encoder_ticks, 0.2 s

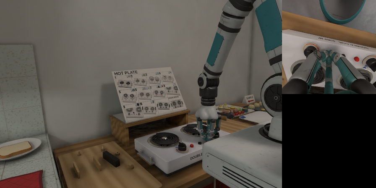R joints 13 14 137 0 30 -63, 405 -81 92, 0 0 -100, 65 76 0, 4, tips 0 -10 148, 9 -3 150, 6 9 148, -6 8 148, -10 -3 148. Torso joints 694. Base. Camera -159 554 446, 87 -47 -18, -48 -87 -5
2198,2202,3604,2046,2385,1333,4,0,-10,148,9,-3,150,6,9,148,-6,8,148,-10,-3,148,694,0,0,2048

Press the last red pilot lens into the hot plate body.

2198,2208,3605,2045,2377,1335,0,0,-4,145,-1,1,145,1,2,144,-1,2,144,-2,-1,144,693,0,0,2048
